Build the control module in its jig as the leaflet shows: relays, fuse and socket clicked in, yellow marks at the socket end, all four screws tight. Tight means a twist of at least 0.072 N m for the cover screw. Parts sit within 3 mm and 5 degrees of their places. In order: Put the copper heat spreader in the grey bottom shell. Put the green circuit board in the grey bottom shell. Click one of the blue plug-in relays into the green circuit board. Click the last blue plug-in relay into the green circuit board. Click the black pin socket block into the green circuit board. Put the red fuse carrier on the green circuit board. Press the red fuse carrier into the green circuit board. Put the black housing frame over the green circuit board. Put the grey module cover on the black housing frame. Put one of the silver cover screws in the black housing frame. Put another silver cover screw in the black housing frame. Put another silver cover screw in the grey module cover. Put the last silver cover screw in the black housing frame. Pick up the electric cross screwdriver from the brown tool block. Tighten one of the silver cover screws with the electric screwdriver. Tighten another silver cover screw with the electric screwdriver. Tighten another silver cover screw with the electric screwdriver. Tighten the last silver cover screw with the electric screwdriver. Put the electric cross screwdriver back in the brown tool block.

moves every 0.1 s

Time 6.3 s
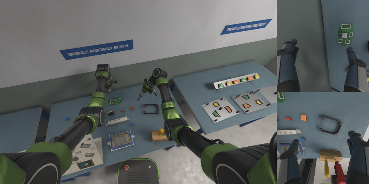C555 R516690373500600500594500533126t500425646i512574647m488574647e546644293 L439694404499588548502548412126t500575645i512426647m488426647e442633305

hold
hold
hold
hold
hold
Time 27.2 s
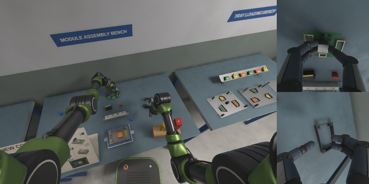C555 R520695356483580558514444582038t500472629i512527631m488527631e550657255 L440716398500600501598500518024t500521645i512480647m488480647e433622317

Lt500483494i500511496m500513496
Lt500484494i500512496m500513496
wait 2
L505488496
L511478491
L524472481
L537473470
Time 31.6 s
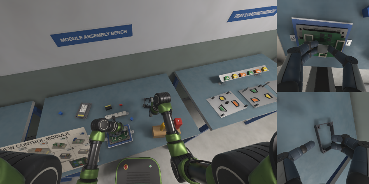C555 R520695356483580558514444582038t500472629i512527631m488527631e550657256 L463706308500600500597500526023t500520645i512480646m488480647e440653217

L500504501501499502500
L500505501
L500507500
L501507500
L501507499
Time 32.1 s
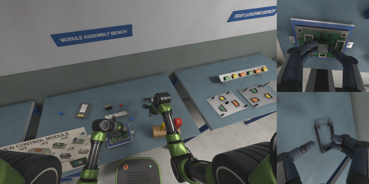C555 R520695356483580558514444582038t500472629i512527631m488527631e550657256 L463708308498600501596502527023t500520645i512480646m488480647e439654217

L501507499500500500500
L500508499
L500499500
hold
hold
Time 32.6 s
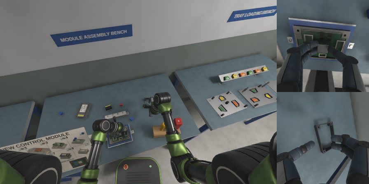C555 R520695356483580558514444582038t500472629i512527631m488527631e550657256 L463710308498600501596502527023t500520645i512480646m488480646e439654217

hold
hold
hold
L500492499
L500486499
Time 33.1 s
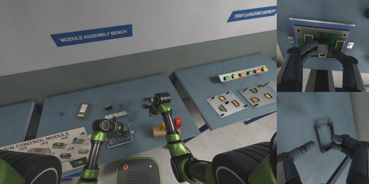C555 R520695356483580558514444582038t500472629i512527631m488527631e550657256 L463709308498600500596502526023t500520645i512480646m488480646e439654218

L500485499
L500491499
hold
hold
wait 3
L500501499499500500500
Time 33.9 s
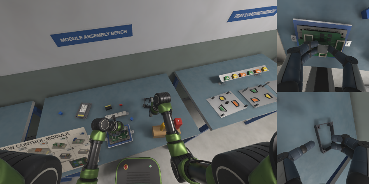C555 R520695356483580558514444582038t500472629i512527631m488527631e550657256 L463705308498600501596502527023t500520645i512480646m488480646e439654218

L500503499498500499500
L500505499498500498500
L500505499
L500505499
L500505499
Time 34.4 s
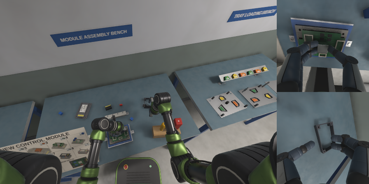C555 R520695356483580558514444582038t500472629i512527631m488527631e550657256 L463707308500600499596501526023t500520645i512480646m488480646e440654218

L500506499
L500507499
L500507499
L500506499
L500505499
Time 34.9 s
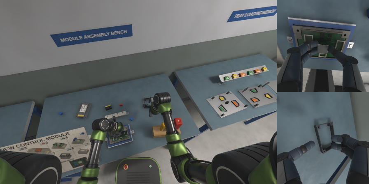C555 R520695356483580558514444582038t500472629i512527631m488527631e550657256 L463710308500600498596501526023t500520645i512480646m488480646e440654218

L500505499
L500504499
L500499499
hold
hold
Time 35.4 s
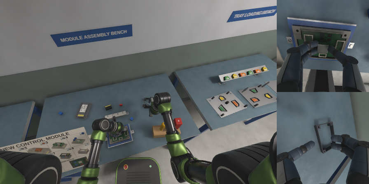C555 R520695356483580558514444582038t500472629i512527631m488527631e550657256 L463710308500600499596501526023t500520645i512480646m488480646e440654219

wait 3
Lt500492498i500507498m500508498
Lt500499500i500501500m500501500
Lt500501500i500499500m500499500
Lt500502500i500497500m500497500
Lt500503500i500496500m500496500
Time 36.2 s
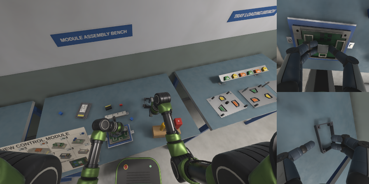C555 R520695356483580558514444582038t500472629i512527631m488527631e550657256 L463710308500600498596501526027t500522645i512478646m488478647e440654218

hold
Lt500502500i500499500
Lt500502500i500499500
L500496499t500502500m500499500
L500488499
L500480499
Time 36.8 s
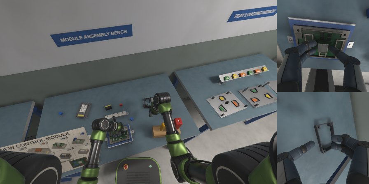C555 R520695356483580558514444582038t500472629i512527631m488527631e550657256 L463708308500600499596501527034t500526645i512475646m488475647e440654218

L500476499
L500479499
hold
L500494499
hold
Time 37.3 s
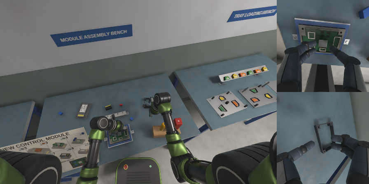C555 R520695356483580558514444582038t500472629i512527631m488527631e550657256 L463702308500600499596501526034t500526645i512475646m488475647e440654219

hold
hold
L500500508500501502500t500499500m500501500
L500500519500502503500
L500501537499502506500
L500500553499502509500
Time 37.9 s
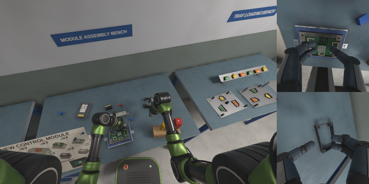C555 R520695357483580558514444582038t500472629i512527631m488527631e550657256 L463702316496600498597505525033t500525645i512475646m488476647e440655225

L500498566498502512500
L499495574497501513500
L495490578495498515500
L490487579493495515500
L480484576491491516500
